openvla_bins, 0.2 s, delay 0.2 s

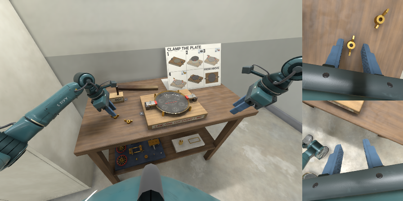R 347 30 461, -24 56 79, 65 -51 56, 40. L -198 57 590, 33 66 67, 23 64 -74, 35. Base. Head 0 41. Camera 481, 0 -76 -66

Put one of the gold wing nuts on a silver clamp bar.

128 128 128 128 128 128 92 128 133 132 128 128 128 82 128 128 128 128 128
